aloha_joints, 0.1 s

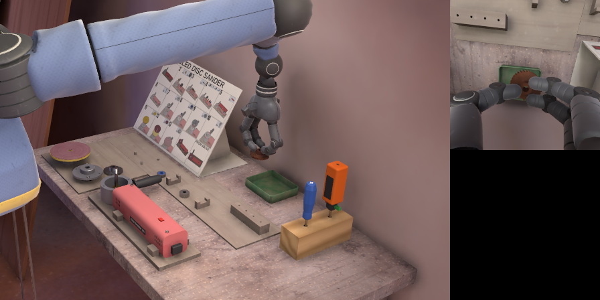R joints 104 28 -123 86 -65 15 66, 861 -201 134, -2 0 -100, 13 99 0, 9, tips 0 -17 159, 15 15 161, -15 13 160. Torso joints 780. Base. Camera -508 -1361 1026, 65 62 -45, 71 -71 5
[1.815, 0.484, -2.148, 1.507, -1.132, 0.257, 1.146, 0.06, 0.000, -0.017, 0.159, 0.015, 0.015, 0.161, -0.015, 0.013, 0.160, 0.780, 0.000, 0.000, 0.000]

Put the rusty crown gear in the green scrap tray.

[1.759, 0.465, -2.176, 1.411, -1.085, 0.240, 1.132, 0.00, 0.000, -0.011, 0.156, 0.015, 0.008, 0.157, -0.015, 0.010, 0.158, 0.780, 0.000, 0.000, 0.000]
